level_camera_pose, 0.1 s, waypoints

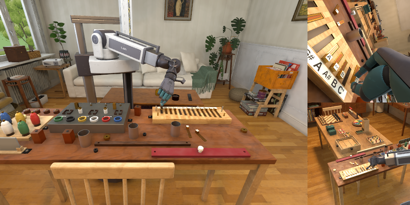R 52 358 729, -44 89 -11, 3 -11 -99, 0, tips 15 37 122, 16 62 122, 7 32 70, -8 29 64, -17 31 56. Base. Camera 426, 1 44 90, 100 -2 0
R513589432456589489503489401000t500500500i500500500m500500500r500500500l500500500 B500500500

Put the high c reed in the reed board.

R513593432457590492500491400001t501513495i502486496r500500499l500500502
